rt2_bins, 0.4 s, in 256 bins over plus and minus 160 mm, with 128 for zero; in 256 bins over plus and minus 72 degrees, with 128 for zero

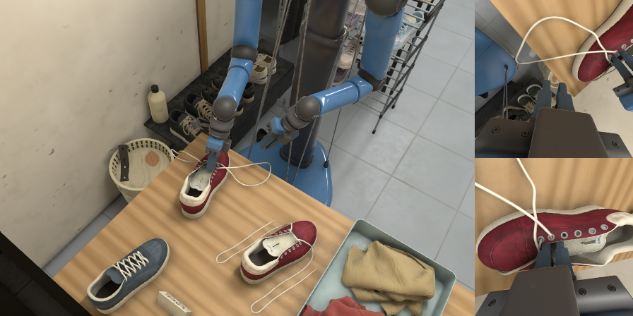R 523 -76 882, 40 2 -92, 87 30 39, 10. L 358 40 908, 28 -45 -85, 59 -62 52, 13. Base. Camera 1162 424 2039, -50 -31 -81, -55 84 2

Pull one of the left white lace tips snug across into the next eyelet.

0 128 128 128 128 128 128 255 128 128 128 128 128 128 221 128 128 128
